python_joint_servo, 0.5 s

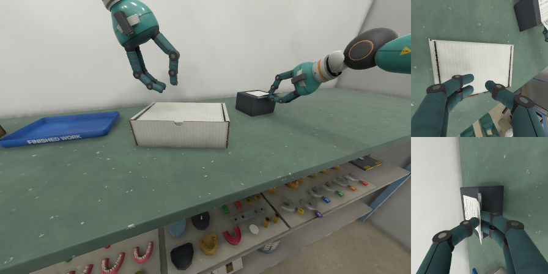R joints 57 53 -41 77 -115 35 3, 707 -243 948, 76 37 -54, -48 -23 -84, 0, tips 0 -9 145, 12 7 146, -12 6 147. L joints 87 52 -63 83 -80 76 -47, 553 97 1010, 9 -38 -92, -11 -92 37, 19, tips 0 19 145, 12 -18 146, -12 -18 146. Torso joints 481. Base. Head 0 30. Camera 198 0 1060, 87 0 -50, 0 -100 0
right.servo_j([0.990, 0.919, -0.717, 1.340, -1.999, 0.614, 0.050])
right.gripper.move(0.000)
right.move_thumb(0.000, -0.009, 0.145)
right.move_index(0.012, 0.007, 0.146)
right.move_middle(-0.012, 0.006, 0.147)
left.servo_j([1.516, 0.900, -1.098, 1.443, -1.400, 1.321, -0.820])
left.gripper.move(0.019)
left.move_thumb(0.000, 0.019, 0.145)
left.move_index(0.012, -0.018, 0.146)
left.move_middle(-0.012, -0.018, 0.146)
torso.move(0.481)
base.move(0.000, 0.000, 0.000)
head.move(0.003, 0.523)

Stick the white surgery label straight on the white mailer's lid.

right.servo_j([1.136, 0.931, -0.698, 1.350, -1.995, 0.756, 0.118])
right.move_thumb(0.000, -0.007, 0.144)
right.move_middle(-0.012, 0.003, 0.146)
left.servo_j([1.435, 0.883, -0.993, 1.156, -1.265, 1.293, -1.178])
left.gripper.move(0.020)
